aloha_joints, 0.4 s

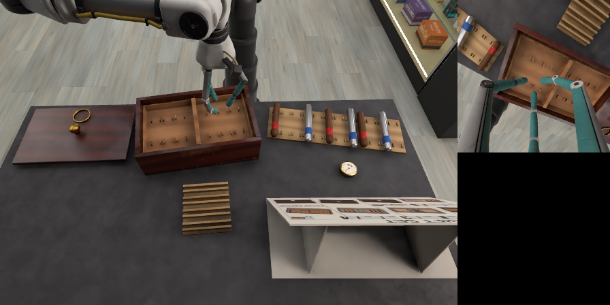R joints 64 81 -68 126 -95 89 -16, 341 -306 995, 0 1 -100, -50 -87 -1, 32, tips 0 -23 199, 19 11 199, -19 12 199. Torso joints 437. Base. Camera 775 -543 1541, -45 27 -85, 54 84 -2
[1.124, 1.405, -1.194, 2.196, -1.665, 1.550, -0.273, 0.18, 0.000, -0.023, 0.199, 0.019, 0.011, 0.199, -0.019, 0.012, 0.199, 0.437, 0.000, 0.000, 0.000]

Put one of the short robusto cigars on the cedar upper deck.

[1.237, 1.039, -1.258, 2.132, -1.707, 1.677, 0.110, 0.18, 0.000, -0.023, 0.199, 0.020, 0.011, 0.199, -0.019, 0.012, 0.199, 0.437, 0.000, 0.000, 0.000]
